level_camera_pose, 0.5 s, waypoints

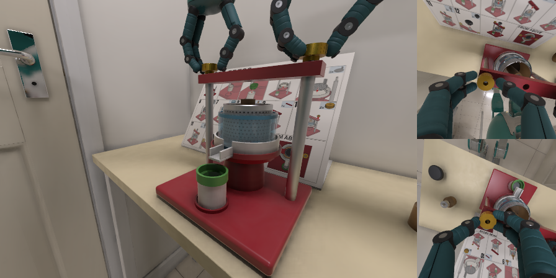R 130 -61 219, 1 100 -1, -95 1 31, 19, tips 0 -18 145, 12 19 146, -12 18 146. L 4 -60 333, -1 100 0, 85 1 -53, 32, tips 0 25 145, 12 -24 146, -12 -24 147. Base. Head 34 15. Camera 175, 0 26 97, 100 0 0
R533485305501600499405501531019t500500500i500500500m500500500 L501485333499600500585501447032t500500500i500500500m500500500 B500500500 E500500

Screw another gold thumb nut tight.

R532485304500600499493501600005t500524489i500482494m500483494 L501485334499600500581501558032m500501500 E499500
